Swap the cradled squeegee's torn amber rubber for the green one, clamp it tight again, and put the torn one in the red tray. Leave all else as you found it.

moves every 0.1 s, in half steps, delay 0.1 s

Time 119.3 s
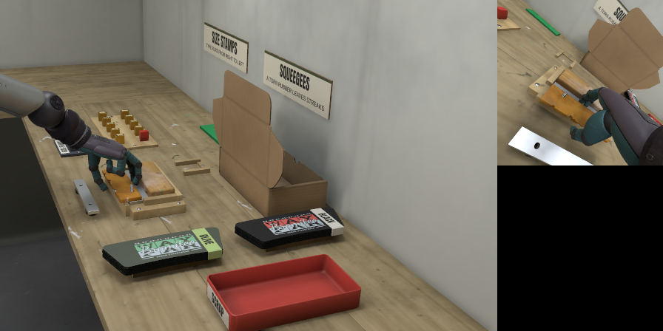C522 R431650584511599505591488540056t515525625i521596625m504595626r490543556l478542551e348558514

Rm499503500
Rt500495499i500495500
Rt500511499i500491501m500502499
Rt500517498i500490501
Ri500489500
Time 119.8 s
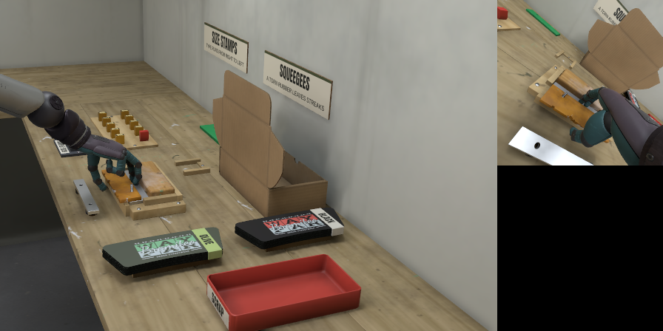C522 R431650584511599505591488540054t515525624i521592626m504596626r490543556l478542551e348558513

Rt502518496i500489500
Rt502520494
hold
Rt501517495i499487501
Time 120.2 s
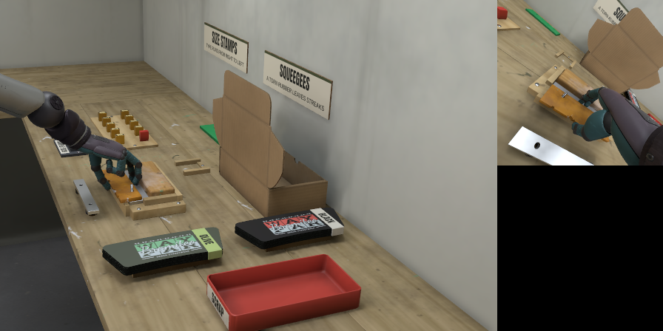C522 R431650584511599505591488540044t515535624i522592625m504596625r490543556l478542551e348558513

Ri499486501
hold
hold
R500502500
R500500500
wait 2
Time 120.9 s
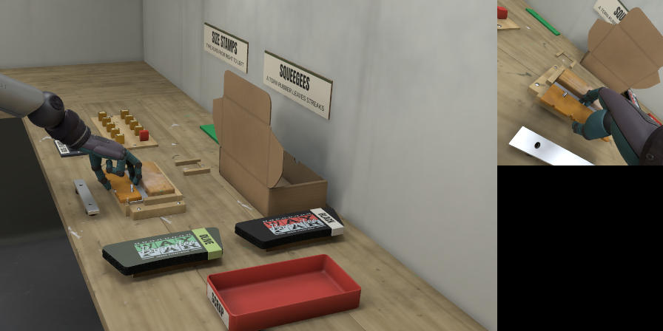C522 R431650584510599505591489540044t515536625i521593625m504596625r490543556l478542551e348558514

hold
Rt502516495m500490500
hold
hold
Rm500494500
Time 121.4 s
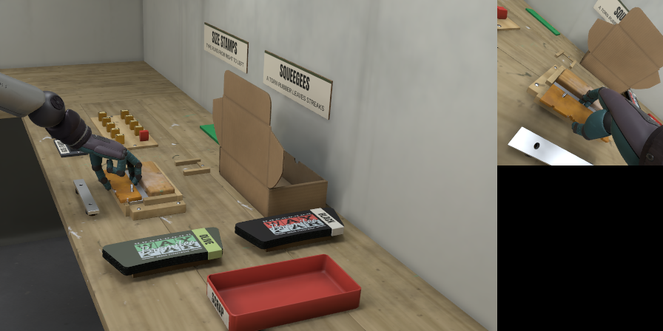C522 R432650584510599505591489540043t515535625i521592626m504593625r490543556l478542551e348558514

Rt502518494
Rt501518494
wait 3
R498500500500502500500
hold
R498496502500504500500
R498492502
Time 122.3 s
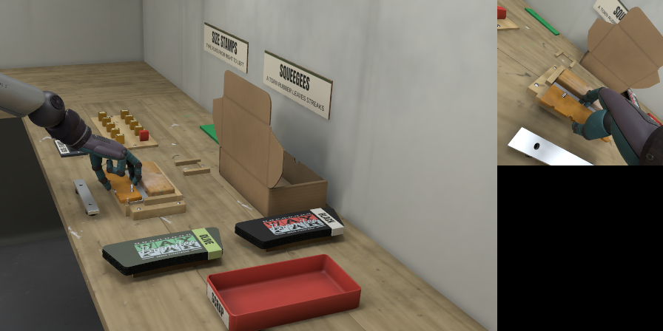C522 R432650584510599505591489539043t514535625i521592626m504593625r490543556l478542551e348558514

R498490502
R498488502500502500500
hold
hold
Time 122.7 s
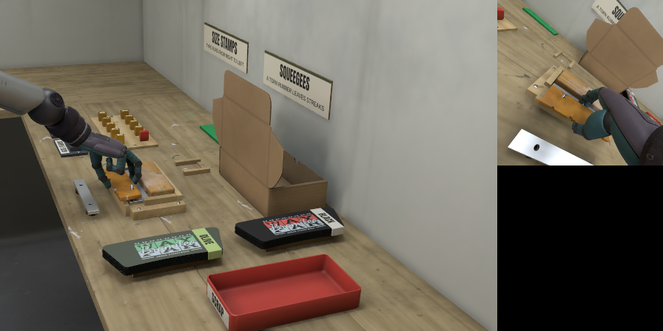C522 R431648584510599504592489538043t514535625i521592626m504593625r490543556l478542551e347557514

R498496500
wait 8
R498496502
R498494502
R498488502
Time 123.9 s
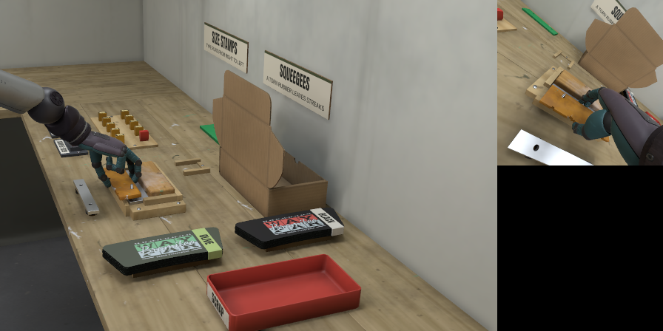C522 R431648584510599504592489538043t514535625i521592626m504593625r490543556l478542551e347556514

R498482502
R498474502
R498464502
R498450500
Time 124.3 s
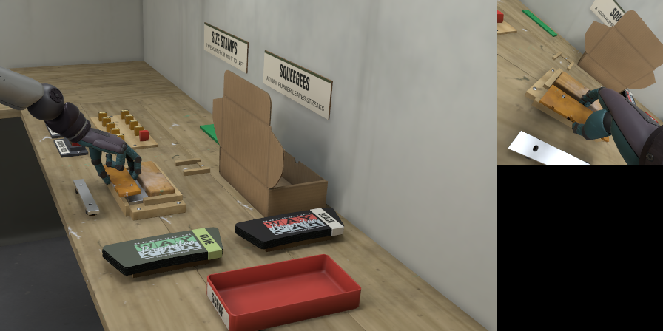C522 R431646584510599504592489538043t514535625i521592626m504593625r490543556l478542551e346555515

R498438500e472476504
R498436500e473480502
R498444502e476486499
R498462502e486492499
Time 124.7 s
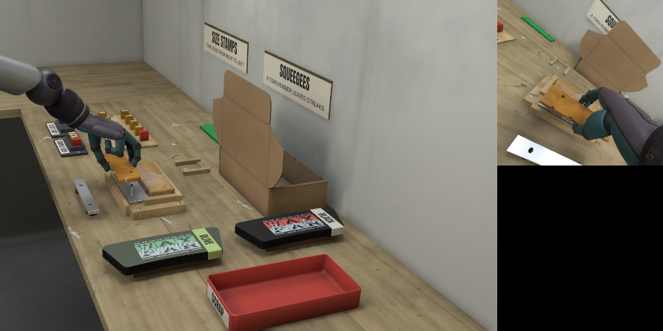C522 R431637584510599504592489538043t514535625i521592626m504593625r490543556l478542551e342551516

Re492498498
R498492500
hold
hold
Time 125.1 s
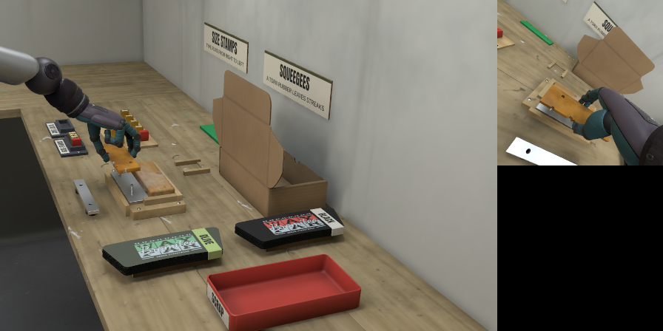C522 R431632584510599504592489538043t514535625i521592626m504593625r490543556l478542551e340550516

hold
hold
R491498512500508500500
R484498527498514500500e506466538
R469498555497528503500e513446569
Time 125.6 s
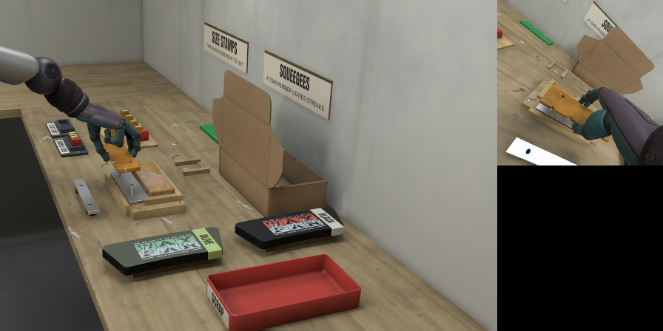C522 R431632585510599504592489537043t514535625i521592626m504593625r490543556l478542551e340549516

R457500579499540506500e525442590
R445498604498552508500e537442609
R438498619498560508500e549454620
R435502625500564508500e560472622
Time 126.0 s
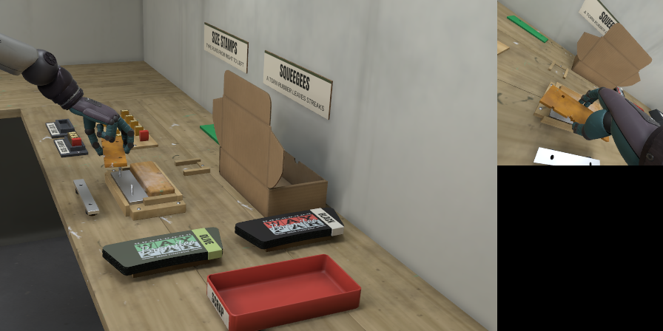C522 R425633596507600501598493518043t514535625i521592626m504593625r490543556l478542551e343540529

R435512623502562509500e570492623
R439532613502558509500e580512617
R444552600503552507500e585532612
R455570580501542506500e585546597
